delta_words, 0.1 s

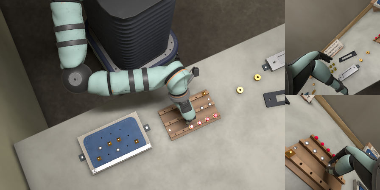R 143 1236 242, 0 100 0, 40 0 -92, 3, tips 13 27 105, 14 49 106, 6 37 61. L 425 970 523, 0 100 0, -54 0 84, 81, tips 13 10 103, 18 -89 104, 3 -90 105. Base. Camera 1265, 0 97 25, 100 0 0

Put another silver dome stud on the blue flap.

R left 1 up 7 tipaway 0 close 3t501510496i502488495m500500498 L right 0 B500500500
